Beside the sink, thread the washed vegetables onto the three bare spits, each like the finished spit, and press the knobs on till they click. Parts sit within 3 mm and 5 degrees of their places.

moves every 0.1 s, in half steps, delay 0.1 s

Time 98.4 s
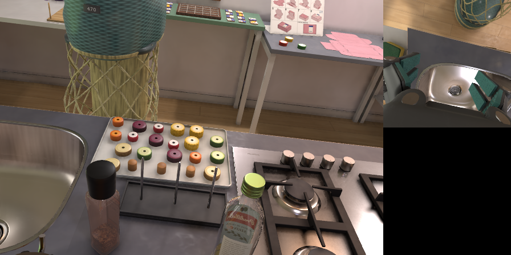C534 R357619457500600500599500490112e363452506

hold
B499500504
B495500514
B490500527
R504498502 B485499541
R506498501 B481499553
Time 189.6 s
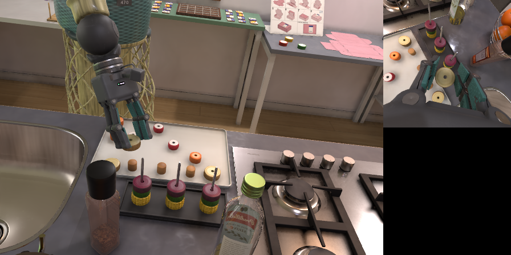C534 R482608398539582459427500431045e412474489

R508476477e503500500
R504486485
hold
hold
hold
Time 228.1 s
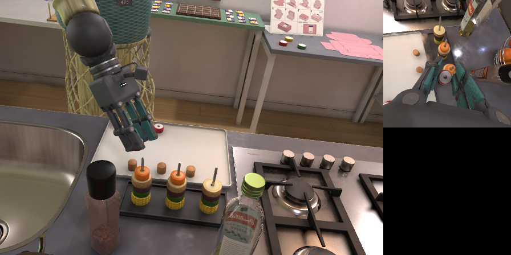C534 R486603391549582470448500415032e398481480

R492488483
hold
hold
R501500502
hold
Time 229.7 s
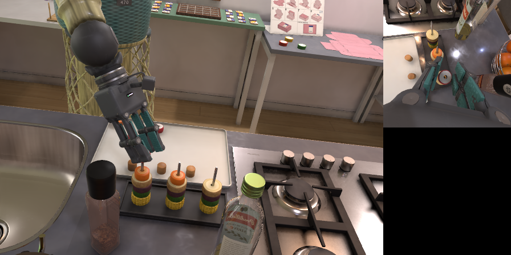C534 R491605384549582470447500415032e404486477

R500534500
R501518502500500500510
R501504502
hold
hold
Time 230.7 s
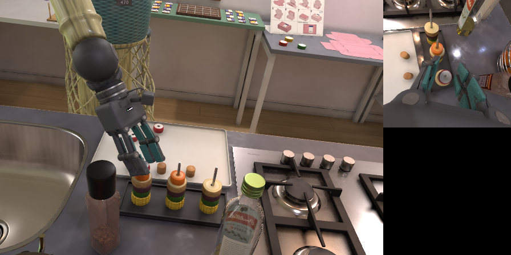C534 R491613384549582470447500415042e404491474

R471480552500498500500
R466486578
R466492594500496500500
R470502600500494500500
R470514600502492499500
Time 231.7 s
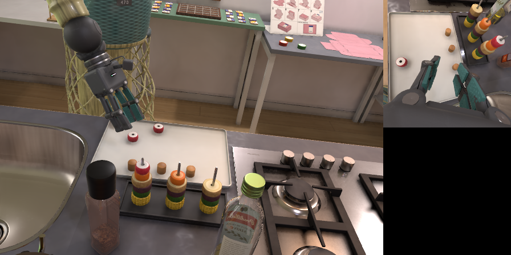C534 R474617429551582474455500411042e382475482

R467522595500492500500e460498503
R468516597500492500500e468494507
R474516588503492500500e475498504
R478522574503494500500e480506497
R484530552e486518488
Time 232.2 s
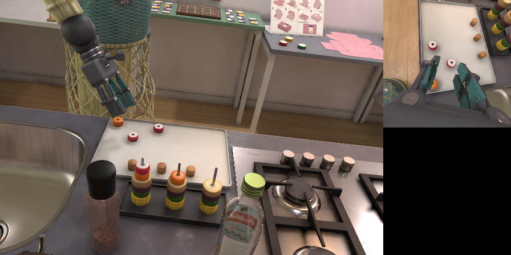C534 R465623454553582478461500408042e372475483

R488534534500496500500e491526482
R495528516e497522482
R499518506e500516487
R501508502e501508494
Re500502500
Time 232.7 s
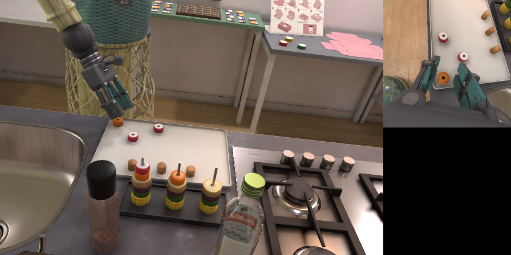C534 R463629460554582479463500407042e370480479

R500500500
hold
hold
R501506502
R500514503
R500520500
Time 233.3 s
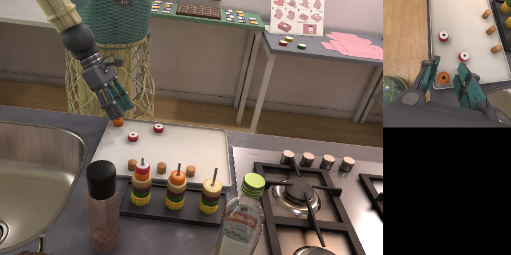C534 R463631460554582479463500407042e370481479

R500524500
R500520500
R500512500
R501506502
hold
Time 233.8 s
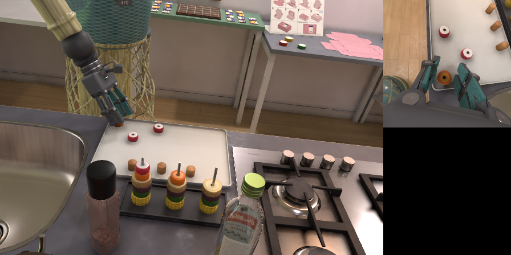C534 R463635460554582479463500407042e370486476

hold
R500500500501500502489
hold
R500498500500500500500
hold
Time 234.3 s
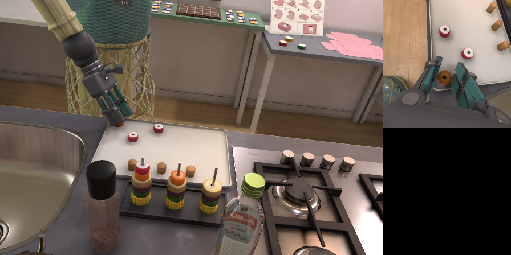C534 R463636460553582479463500407033e371486476

hold
hold
R501500502
hold
hold
R508490491
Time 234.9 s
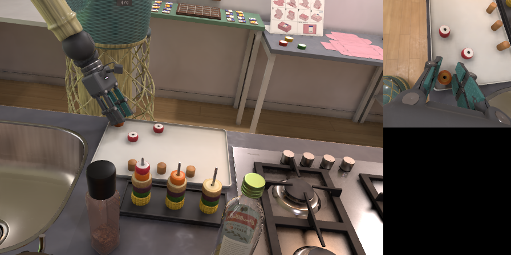C534 R463636460553582479463500407033e370486475

R519478478
R536470455
R551466434
R561464421
R564466419
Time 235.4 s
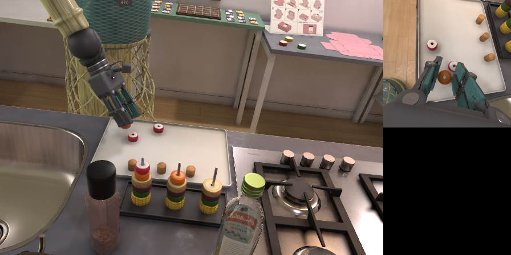C534 R472629449553582479463500407033e376483477

R564468419
R563468417
R564468419
R565468421
R565466421
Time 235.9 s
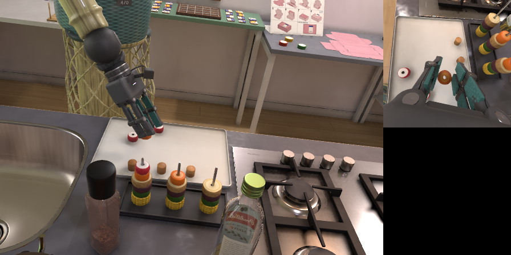C534 R489620426553582480464501407033e390482478

R564464422e554512499
R564464422e553518497
R564462422e553520497
R562460423e554522499
R563460425497502500500e556528498
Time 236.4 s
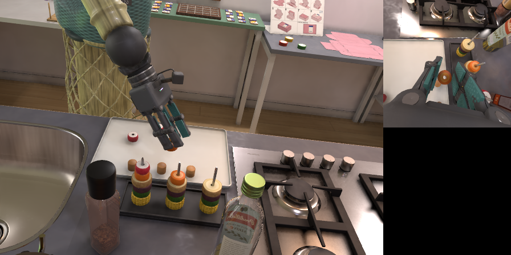C534 R505611407553582480464501407033e406486478

R558462431e550530497
R551466439e545530496
R540472450e536528495
R531480464e528522497
R522486476e519516498
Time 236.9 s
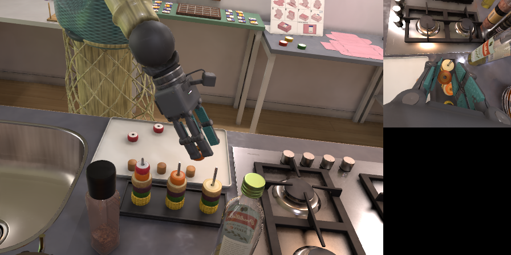C534 R521601388553582479463500407033e420494477

R515490484e513512498
R507494492
hold
hold
R515500496
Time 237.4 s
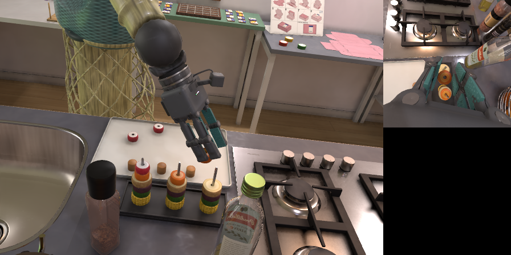C534 R524599385553582479463500407033e423496477

R530500490
R534506489
R527508489
R515508494
R506510498
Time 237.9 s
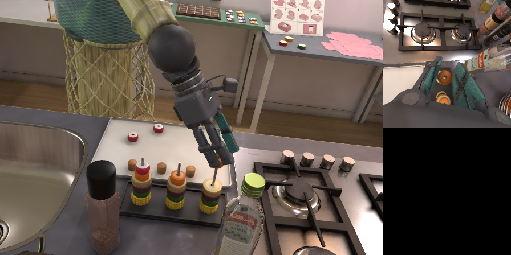C534 R530600382553582479463500407033e428501476

R500514500
R500520500
R500534500
R501548502
R500550503
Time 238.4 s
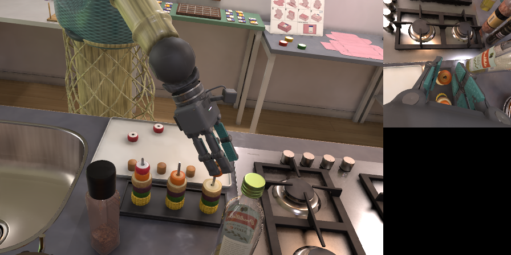C534 R531607382553582479463500407033e430505475

R500540500
R498526501
R500514503500500500510
hold
R500500500
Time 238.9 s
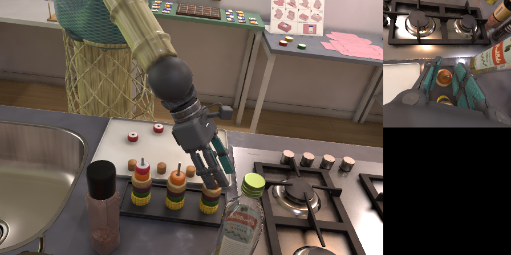C534 R531615382554582479463500407042e430511473

hold
R500500500
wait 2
R490488507
R478478517
R458472537
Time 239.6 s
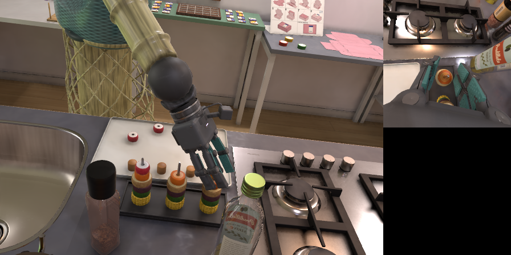C534 R530615382553582479463500407043e430509473

R443478558e443430511
R438492574e437432513
R441512585e441444512
R441524585
R439528581
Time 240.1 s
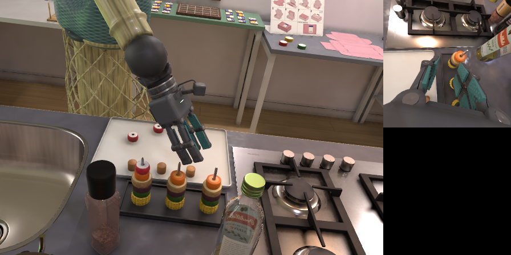C534 R516612399554581478463500407043e415493476

R435530579
R432530576
R431528575
R431524575
R430516576
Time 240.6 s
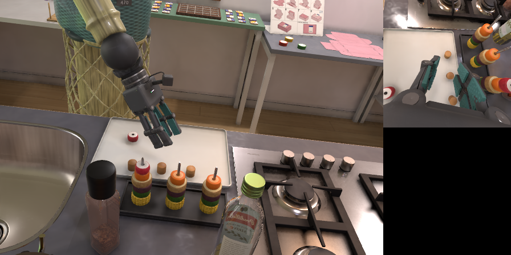C534 R498620420554582478463499407043e400485477

R430508576
R439510571
R449514561
R463524543
R478532527
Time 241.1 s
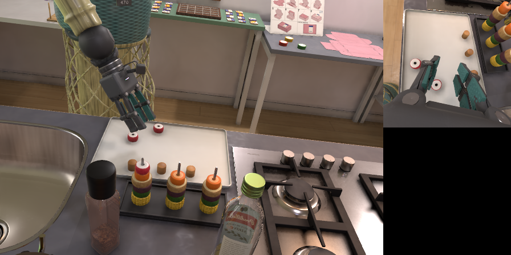C534 R480624439553582478463499407043e384480479

R490530513
R496520505
hold
hold
hold
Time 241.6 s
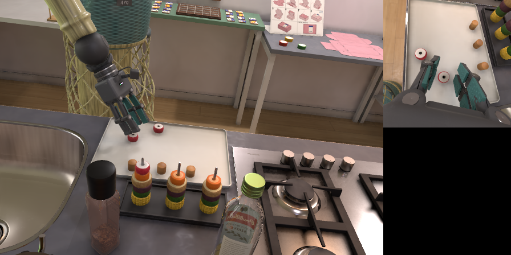C534 R477630443553582479463500407043e381484476

hold
R502510499
R502520499
R502528499e506522485
R502530499e506524485
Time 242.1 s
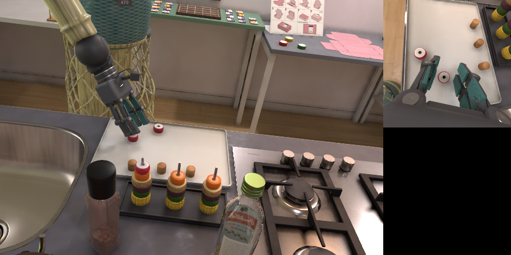C534 R477631443553582479463500407043e381486475

R501526502e503522488
R500516503e501514492
R500508503e501506494
Re499502498
R500500500
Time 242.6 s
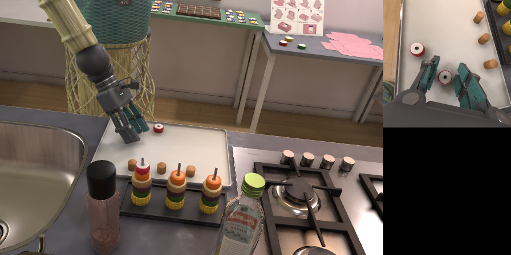C534 R477638443553582479463500407043e383491472

R500498500500500500487
hold
hold
hold
hold
hold
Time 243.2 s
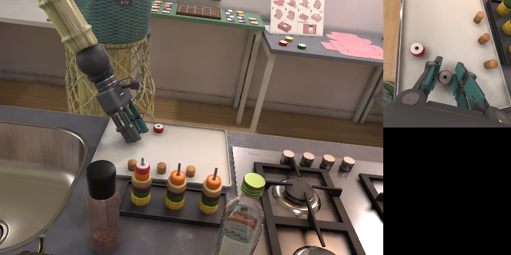C534 R477638443553582479463500407032e382491472

R504488492
R510476480
R521466459
R533460437
R539456425
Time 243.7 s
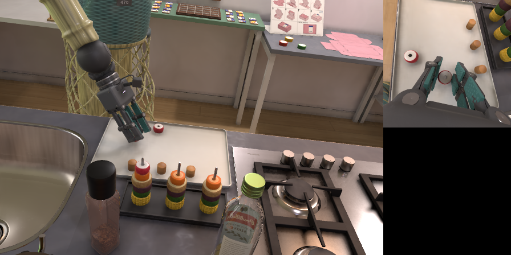C534 R480632436553582479463500407032e384488474

R540454420
R538450418
R538448421
R536450422e527500502
R535450421
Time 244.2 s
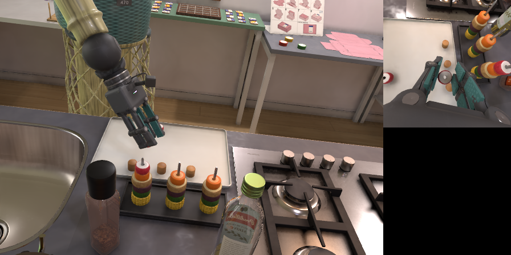C534 R491619414553582479463500407032e393485476

R535450421
R535452423
R534456432
R530462440
R523470450
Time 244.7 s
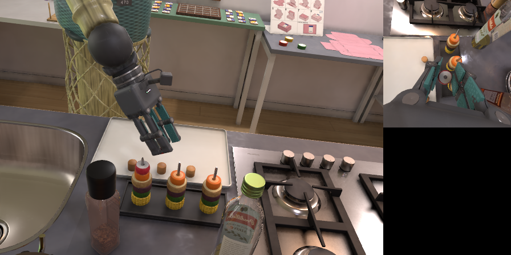C534 R499607395553582479463500407032e402488476

R517476462
R512484476e509510496
R508488484e502508496
hold
hold
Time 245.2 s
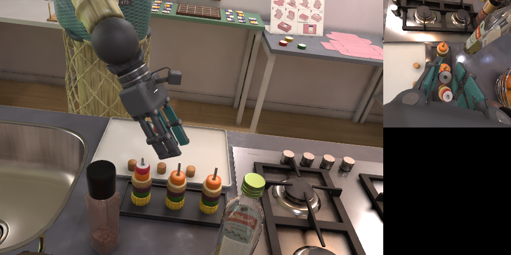C534 R504601386553582479463500407032e406491475

hold
hold
R516500495
R530502490
R533506490
R527508492
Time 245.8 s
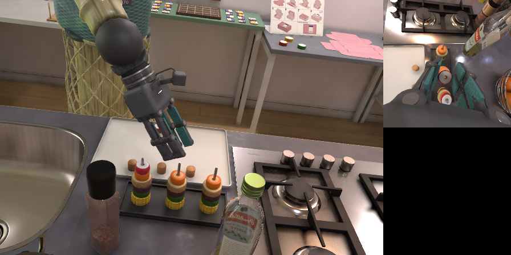C534 R507601385554582479463500407032e409493474

R516508495
R506510498
R502514499
R501520502
R500534503
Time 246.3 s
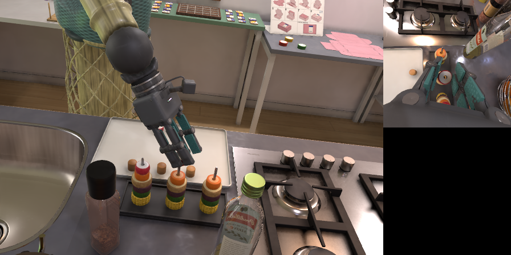C534 R511604383553582479463500407032e413496473

R498544501
R500536500
R500518500500500500510
hold
R500500503
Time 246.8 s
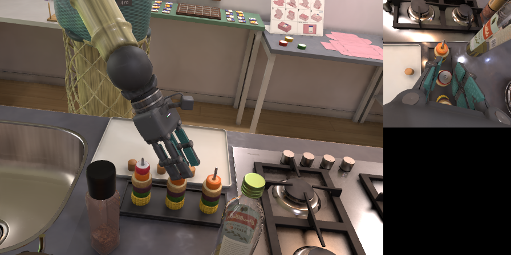C534 R511613383554582479463500407034e413501471

hold
hold
hold
hold
R487490510
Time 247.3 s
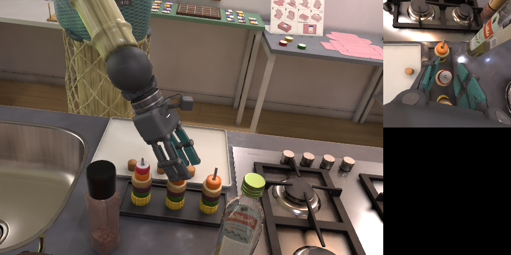C534 R511613383553582479463500407042e413501471

R475482524500502500500
R461480552500506500500
R456486581500512500500
R462496599500516500500
R470510606501518502500
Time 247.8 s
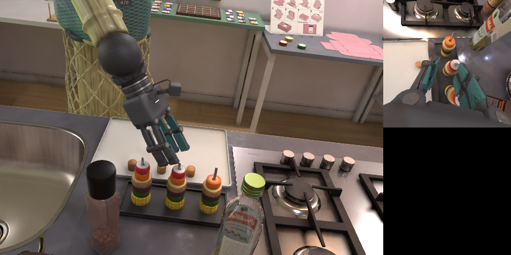C534 R503610394553582476459500409042e407489476

R478524607501520502500
R484532605501520502500
R490534606501518502500
R494534608501514502500
R495528609e521480524
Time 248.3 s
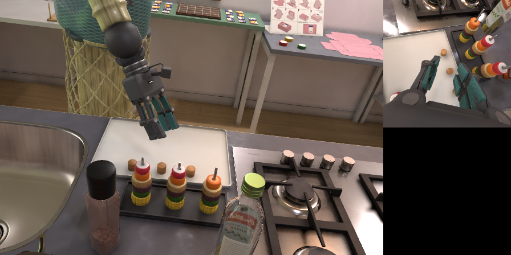C534 R497616422547582467443500418042e410476487

R494522608e513482520
R492520602502500499500e508486514
R492520589e507492510
R495528566e508506497
R497534542e509518486
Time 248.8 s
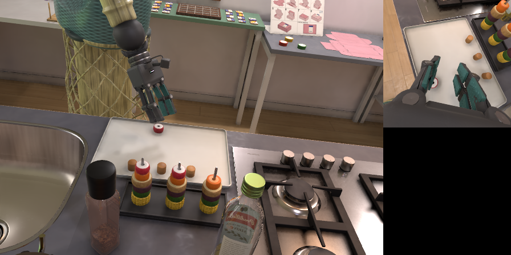C534 R495623450546582465440500420042e414471491

R500530520e505520484
R499522508e503518488
R500510503e502510493
R500502500e500502497
Re499502498
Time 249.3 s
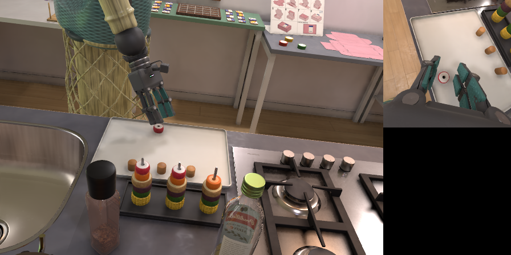C534 R494630456546582466440500420042e415475488

hold
hold
R500508500
R501518502
R500528500
